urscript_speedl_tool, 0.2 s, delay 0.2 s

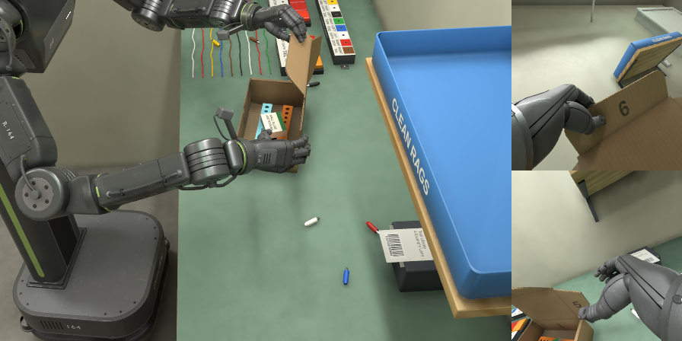R 57 758 813, 27 41 87, 95 1 -31, 58, tips 13 4 105, 18 75 106, 3 75 105, -11 76 102, -22 75 92. L 92 723 1092, 71 49 -51, -47 87 17, 0, tips 15 -36 103, 18 -46 106, 7 -44 105, -10 -41 102, -23 -41 92. Base. Camera 1835, 0 72 69, 100 0 0

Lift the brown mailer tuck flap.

speedl(in_tool([0.000, 0.000, 0.000, 0.00, 0.00, 0.00]), a=5) # right
rq_move(68) # right
set_thumb([0.000, 0.000, 0.000]) # right
set_index([0.000, 0.000, 0.000]) # right
set_middle([0.000, 0.000, 0.000]) # right
set_ring([0.000, 0.000, 0.000]) # right
set_little([0.000, 0.000, 0.000]) # right
speedl(in_tool([0.001, 0.006, 0.004, 0.03, 0.01, 0.03]), a=5) # left
rq_move(255) # left
set_thumb([0.000, 0.000, 0.000]) # left
set_index([0.000, 0.000, 0.000]) # left
set_middle([0.002, 0.007, -0.004]) # left
set_ring([0.000, 0.000, 0.000]) # left
set_little([0.005, -0.002, 0.000]) # left
set_base([0.000, 0.000, 0.00])
